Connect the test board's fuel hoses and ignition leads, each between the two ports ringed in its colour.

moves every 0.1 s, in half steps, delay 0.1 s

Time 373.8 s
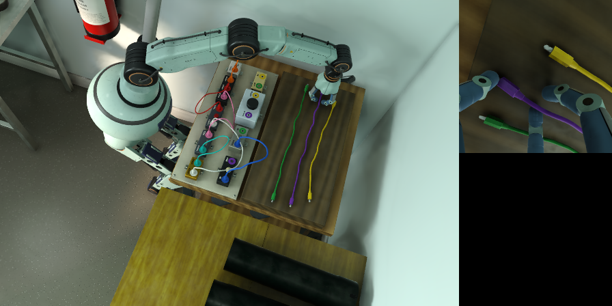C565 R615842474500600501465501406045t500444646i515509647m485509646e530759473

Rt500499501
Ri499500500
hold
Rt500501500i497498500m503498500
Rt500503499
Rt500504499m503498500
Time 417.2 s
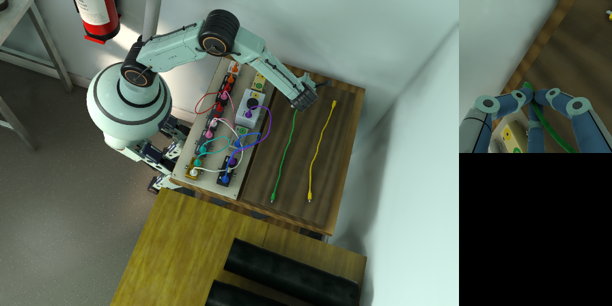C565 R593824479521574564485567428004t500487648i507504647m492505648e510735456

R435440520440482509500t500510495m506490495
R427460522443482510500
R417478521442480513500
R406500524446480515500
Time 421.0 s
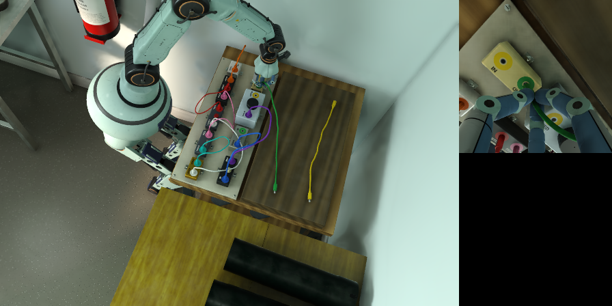C565 R556834485500600500503500400003t500490647i507504647m493507647e489717473

R491504511m501488496
R491504511t500502499m502484497
R496506508
hold
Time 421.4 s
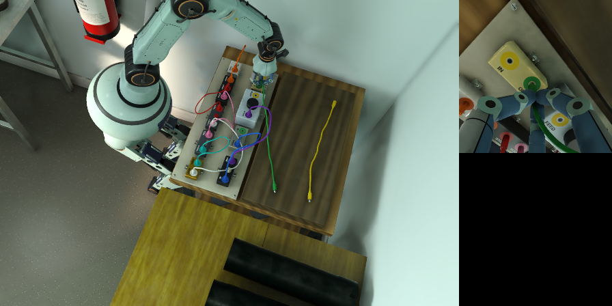C565 R555834487500600500503500400003t500491646i507505647m491507646e488717474

hold
hold
hold
hold
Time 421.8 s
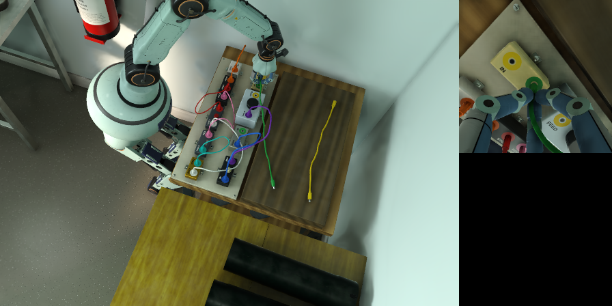C565 R555834488500600500503500400004t500488647i507504647m491504647e488717474

hold
hold
R500512500
R502516499
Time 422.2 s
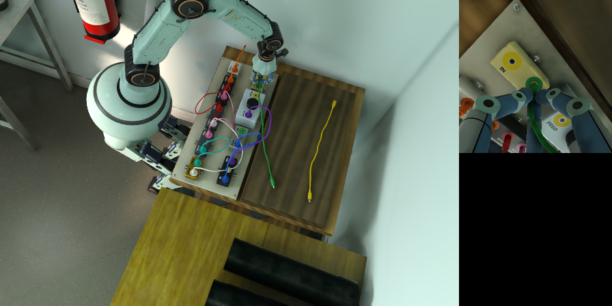C565 R555834488500600500503500400004t500488647i507504647m491504647e488717474

R499518498t500503499m503501500
R499522498t500505498m505502500
R499524498t500507498m507502500
R500522500t500507498i500499500m508498499
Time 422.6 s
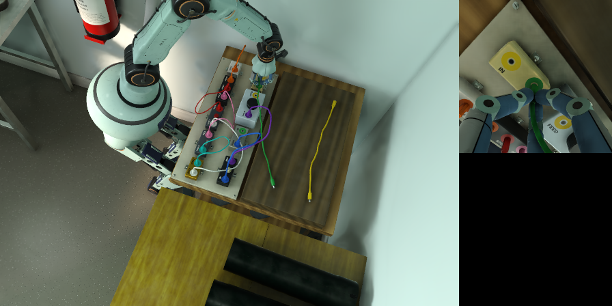C565 R554836488500600500503500400004t500490647i507505647m491507647e489717474

R498526501i499497499m509493497
R497530500t500503500i499495499m509487495
hold
Rt500498501i499498499m500494498
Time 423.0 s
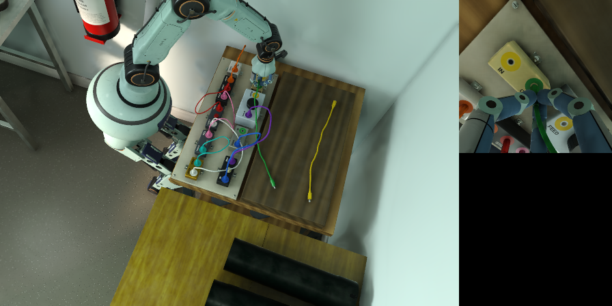C565 R554836488501600500503500400004t500492646i508506647m493510648e489717474

Rt500496501i497497498m499489496
R500526500t500495501i496496497m499484494
R501512502t500496502i495495498m500480494
R505494504t500503500i493497498m501479496
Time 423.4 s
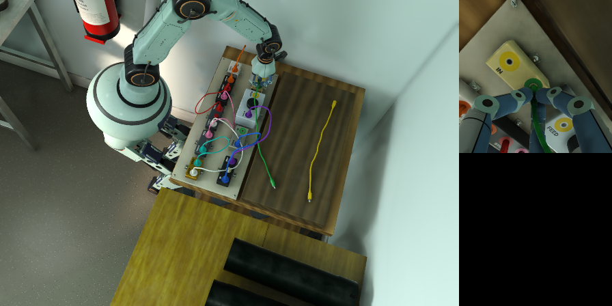C565 R554837487500600500503500400007t500485648i509503647m492507645e490718474

R504492502t500512496i493499498m502482498
R501496502t500522491i495501499m506487498
Rt500516493i503503501m505509500
Rt500521489m510514498
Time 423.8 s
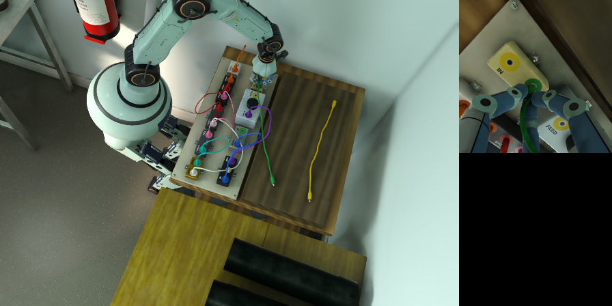C565 R555836487500600500503500400006t500482650i502502645m488499648e489717474

Rt500521487m514513494
Rt500517489i505500501m515505492
Rt500509494i505496501m512497492
Rt500499501i503494500m508495494
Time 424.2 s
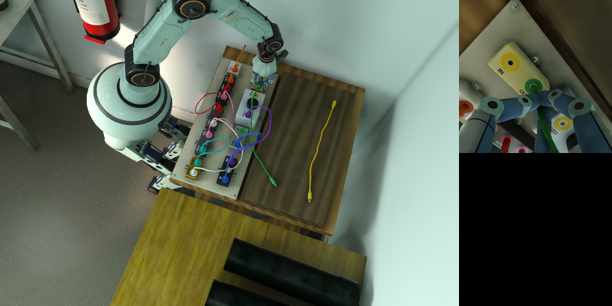C565 R555836488500600500503500400003t500499641i508507647m499518645e489718474

hold
hold
Rt500487507i495501499
Rt500479510
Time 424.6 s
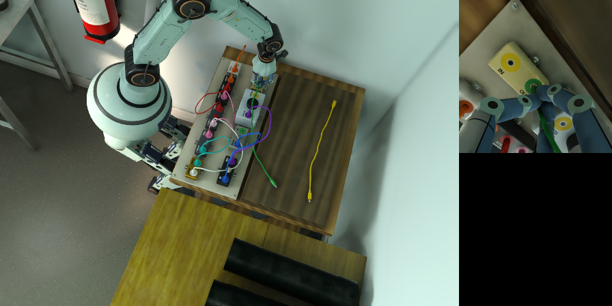C565 R555836488500600500503500400004t500498642i512503648m503516642e489717474

Rt500474511
Rt500490504
Rt500507497
Rt500505494i507507499m481495505
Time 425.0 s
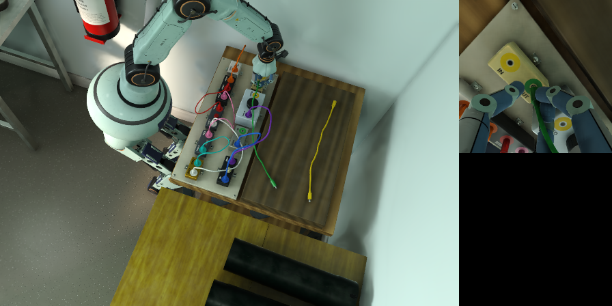C565 R555836488500600500503500400018t500475653i510503648m504514641e489718474

Rt500502495m479495506
hold
Rm482498503
Rm490499502
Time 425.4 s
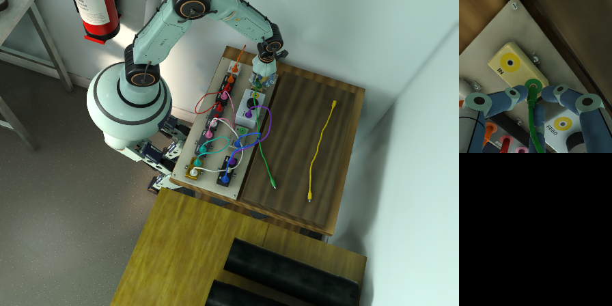C565 R555836488500600500503500400020t500481647i515509646m486509646e489718474

Rm499501500
Rm505501499
hold
Rm503500500
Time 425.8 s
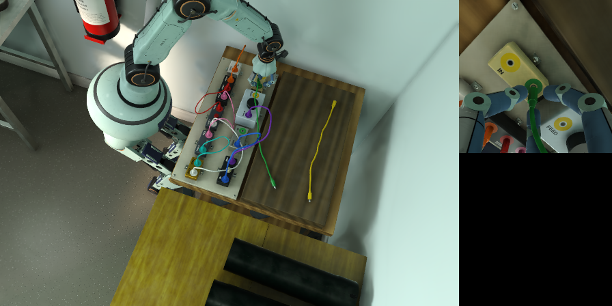C565 R555836488500600500503500400025t500481647i517510647m480509647e489718474

Rm502500500
hold
hold
R496494501
R494488502
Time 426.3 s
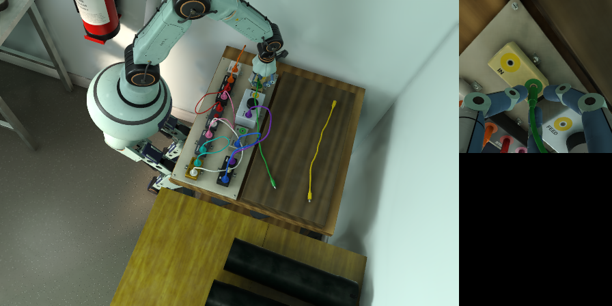C565 R555836488500600500503500400023t500481647i517510647m483509647e489718474

R494490502
hold
hold
hold
Rt500510500i490494500m510495500
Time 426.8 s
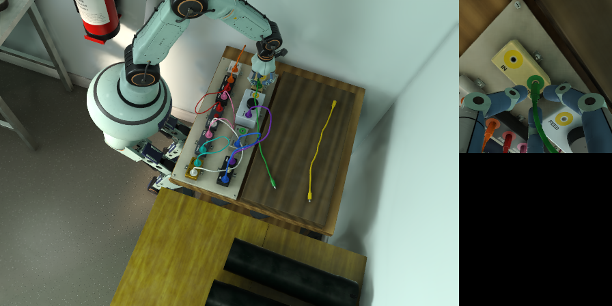C565 R554834488500600500503500400023t500481647i517510647m483509647e488717474

hold
hold
Rm504497499
Ri497498499m505496498
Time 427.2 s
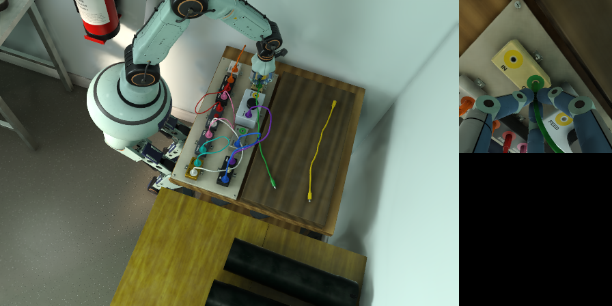C565 R554834488500600500503500400005t500490647i509505647m491506647e488717474

Ri495498498m507495497
Rt500502499i494497497m508494496
Ri493497497m510494495
Rt500504498i491498496m510494494
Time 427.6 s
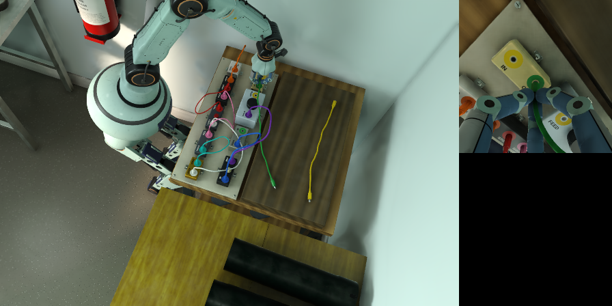C565 R554834488500600500503500400004t500489647i509504647m492504648e488717474

Rt500505497i490498495m511494493
hold
hold
hold
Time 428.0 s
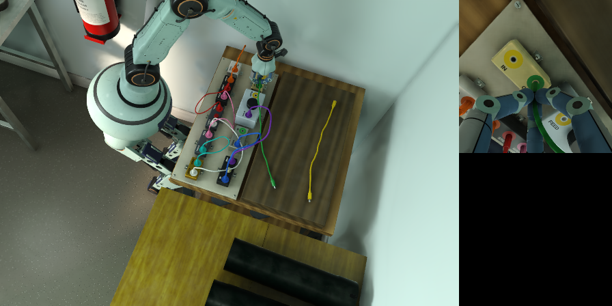C565 R554834488500600500503500400003t500489647i508504647m492504647e488717474

R506502501
R510504503
hold
hold
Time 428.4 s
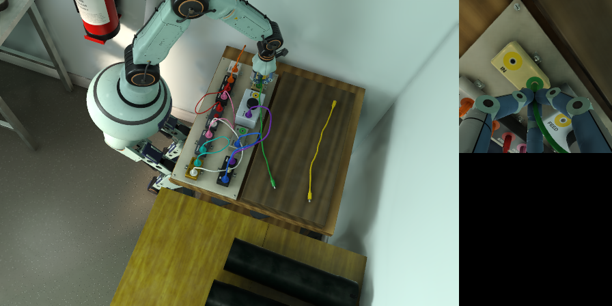C565 R555835488500600500503500400003t500489647i508504647m492503647e488717474

Rt500502500i499500499m502501499
Rt500503500i498500499
Rt500504500m503502499
Rt500504500i496498499m505500499
